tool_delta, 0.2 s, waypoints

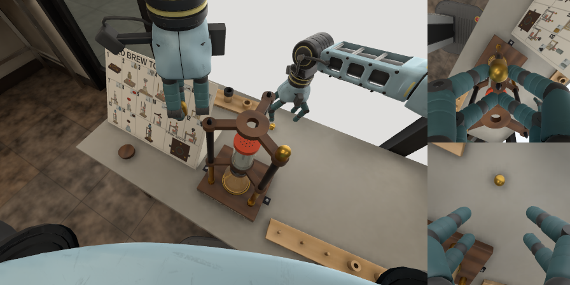R 229 489 410, -1 100 -2, 100 1 -1, 61, tips 19 -39 131, 19 39 131, -19 39 131, -19 -38 131. L -37 233 214, -1 100 0, -6 0 100, 15, tips 18 15 130, 19 -16 130, -19 -7 127, -19 5 127. Base. Camera 619, 0 85 52, 100 0 0

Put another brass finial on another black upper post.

R518502562500502500499t500500500i500501500m500500501r500500500 L455501492500499500485t500488495i500519492m500507497r500493496 B500500500
